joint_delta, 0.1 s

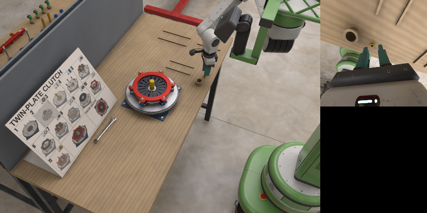R joints 68 98 -132 119 -105 50 21, 617 -118 42, 0 0 -100, 54 -84 0, 28. Torso joints 499. Base. Camera 345 1072 1250, 26 -56 -79, -91 -42 0

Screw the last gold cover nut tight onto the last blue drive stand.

R500499499499500500505500 B500500500
